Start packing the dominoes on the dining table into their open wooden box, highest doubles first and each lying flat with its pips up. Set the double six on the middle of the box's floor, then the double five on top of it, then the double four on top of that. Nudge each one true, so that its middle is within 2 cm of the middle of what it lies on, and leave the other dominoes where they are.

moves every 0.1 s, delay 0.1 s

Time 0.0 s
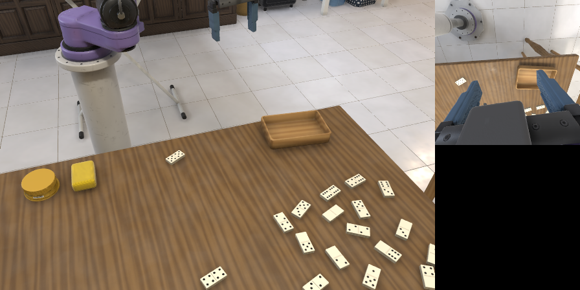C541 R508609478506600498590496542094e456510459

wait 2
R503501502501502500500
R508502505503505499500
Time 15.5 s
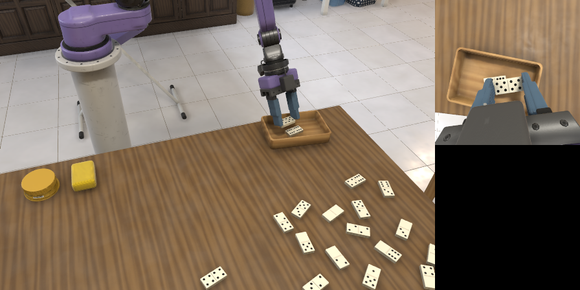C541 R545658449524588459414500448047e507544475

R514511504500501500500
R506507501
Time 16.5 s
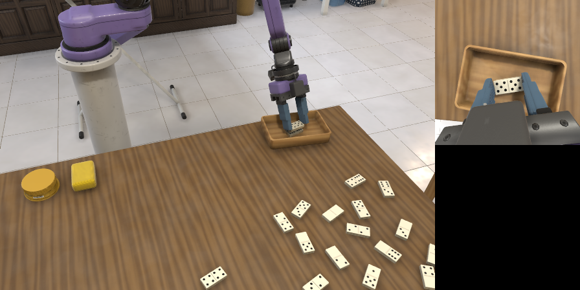C541 R551664451523588459413500450047e512552477

R501503500
hold
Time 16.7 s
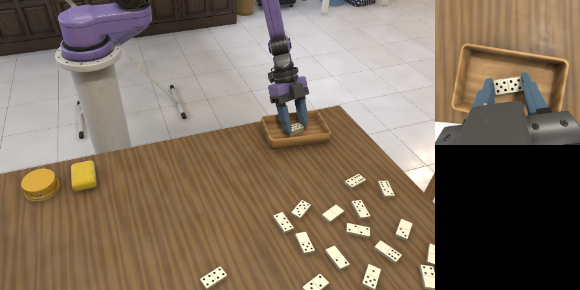C541 R551666451523588459413500450047e512553477

hold
hold
R499500500500500500521
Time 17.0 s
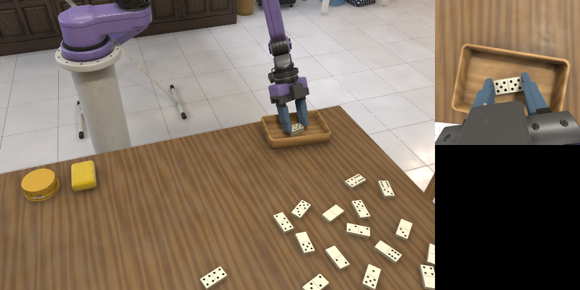C541 R551666451524588459413500450047e512553477

hold
R500500500
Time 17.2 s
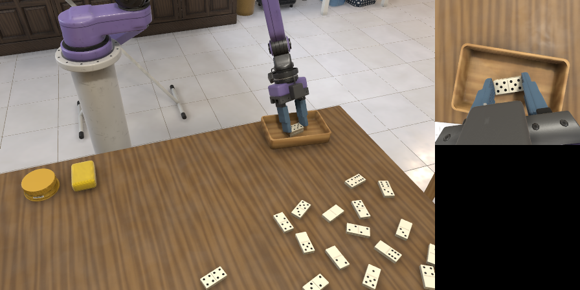C541 R551666451524588459413500450047e512553477

hold
hold
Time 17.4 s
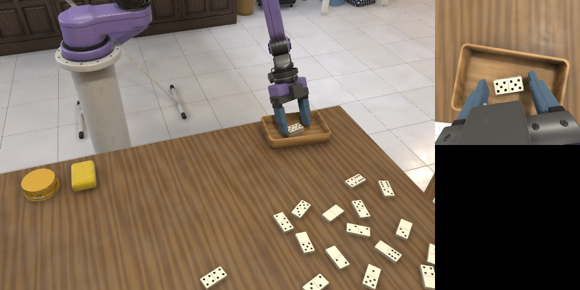C541 R551666451524588459413500450068e512553477

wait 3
R499489498
R497479494
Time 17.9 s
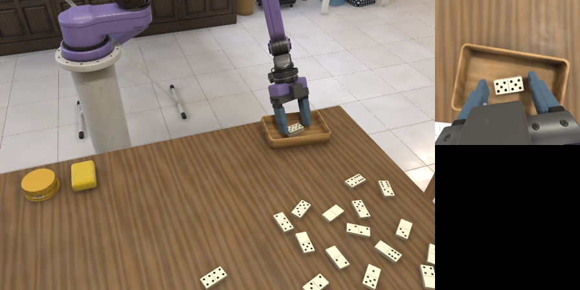C541 R551666451523588459413500450068e512553477

R491480481500499500500
R483486467
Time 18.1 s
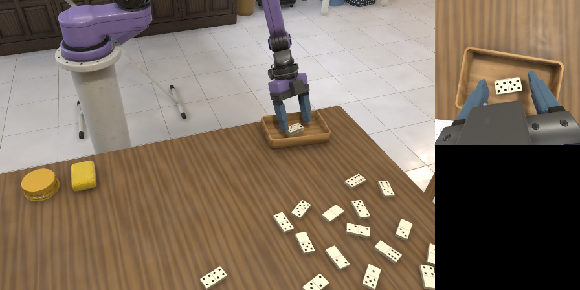C541 R550661450524588459413500450068e510549476

R479492458499499500500
R478496454499499499500
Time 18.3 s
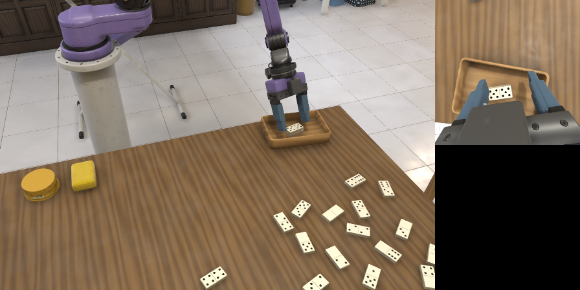C541 R547658443524588459414500450068e508545471

R477498453
R476499454499499500500
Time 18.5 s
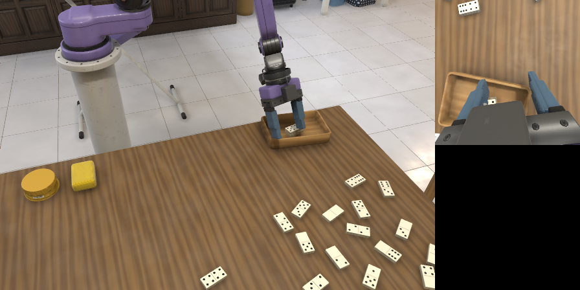C541 R542657433525588459414500449068e506543463

R476499454e484499466
R477500454499499499500
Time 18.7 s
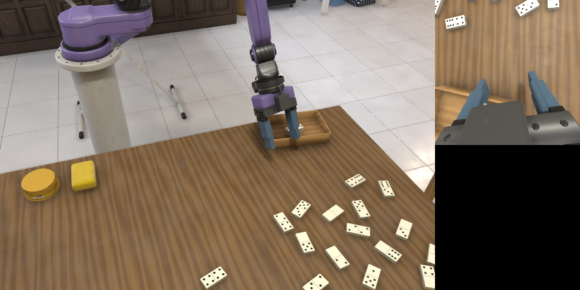C541 R536657423525587458414500448068e503543455

R477500454499499499500
R477500453499499500500
